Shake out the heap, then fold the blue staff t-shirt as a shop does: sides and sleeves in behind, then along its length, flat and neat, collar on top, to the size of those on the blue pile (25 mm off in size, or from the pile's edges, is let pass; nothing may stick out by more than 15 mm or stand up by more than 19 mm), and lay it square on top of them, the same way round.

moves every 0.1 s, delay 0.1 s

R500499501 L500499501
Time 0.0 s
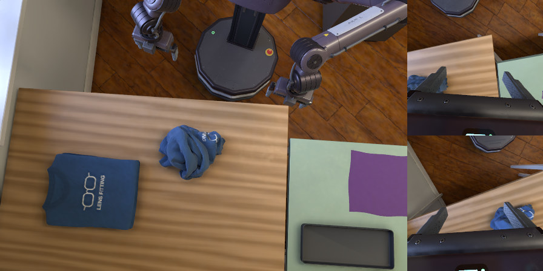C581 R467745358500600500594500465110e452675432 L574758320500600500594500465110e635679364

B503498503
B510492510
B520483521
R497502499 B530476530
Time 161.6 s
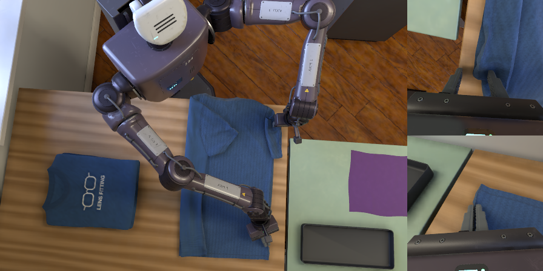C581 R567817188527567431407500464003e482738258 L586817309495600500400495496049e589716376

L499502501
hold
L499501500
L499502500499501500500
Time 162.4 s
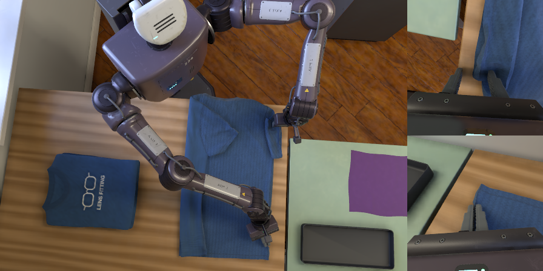C581 R567817188527567431407500464003e482738258 L586818309494600499400494496049e590716377

L497500500500500499460
L495500500500500499460
L493501500500500500460
L492501500
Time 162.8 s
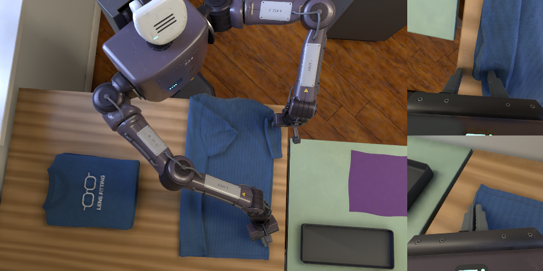C581 R567817188527567431407500464003e482738258 L585818309495600499400495496048e590716376

L492500501500500500460
L493500501500500499469
L494501501
L495501500
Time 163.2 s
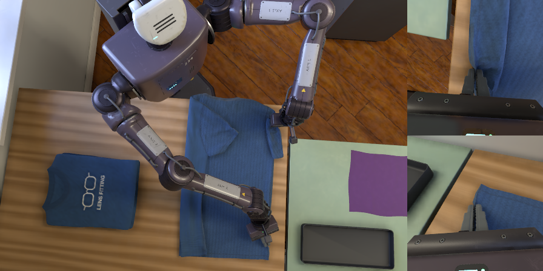C581 R567817188527567431407500464003e482738258 L582818309494600499400494496004e590716376

L496501500
hold
L497501501
hold
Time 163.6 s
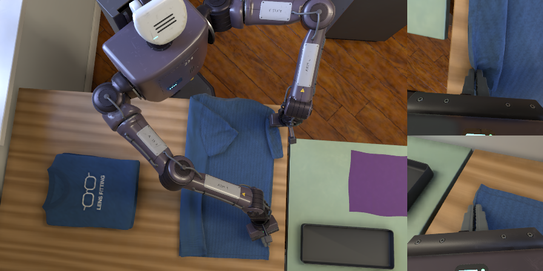C581 R567817188527567431407500464003e482738258 L581818308495600499400495496003e590716376

hold
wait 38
R497496501 L497496501
R495493501500501500500 L496490501501499500500
R493490501 L494484501501498499500
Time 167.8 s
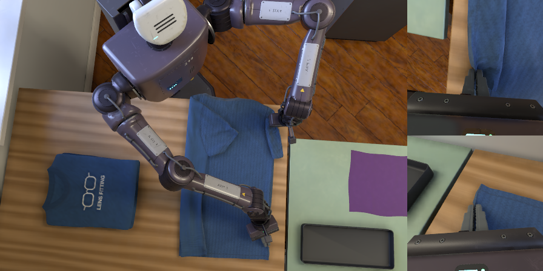C581 R567816188527567431407500464003e482737257 L581817309495600499400495496003e590716376

R491488501501501500500 L493479500500498499500e497488499
R490487501501502500500 L492476500500498499500
R490488501501502501500 L491477501501498499500
R491490501 L491478501501498499500
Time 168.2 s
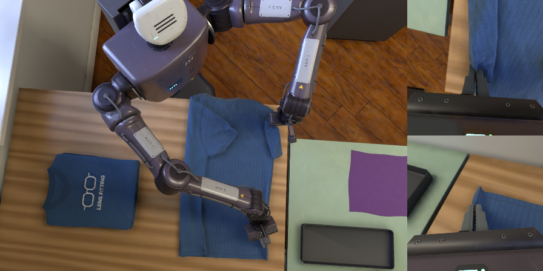C581 R564812188526568431406500466003e479733255 L578809309496600500400496493003e589711378

R491490501501501500500 L490478500500497499500
R490491501501501500500 L489479500500497498500
R489491501501501501500 L489480500501498498500
R490492502501501500500 L488480500501498499500e494486495
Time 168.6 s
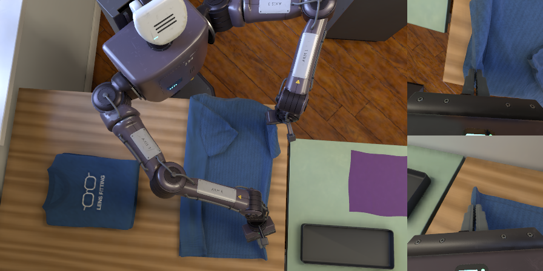C581 R561808189524569432406500467003e476729252 L575801309497600500401497489003e588708379

R490493501501502500500 L488481500500497499500e491481496
R490493501 L487481500500497499500e492483496
R489493501501501500500 L486481500500497499500e492484495
R489493501 L485482500501497498500e490482494
